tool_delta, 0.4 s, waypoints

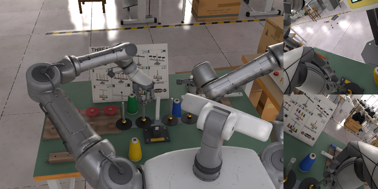R 211 805 943, 0 100 0, 9 0 100, 0, tips 17 42 134, 25 56 135, 7 59 135, -12 47 60. L -3 802 921, 0 100 1, -92 -1 40, 0, tips 18 -45 133, 26 -59 135, 6 -59 136, -11 -47 60. Base. Camera 1028, -1 64 77, 100 1 0

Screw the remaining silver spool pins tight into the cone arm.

R502500499499499602500t500509497i499497499m499494497r500500500 L498499500500501602500t501492497i499505498m500506497r500500500 B500500500
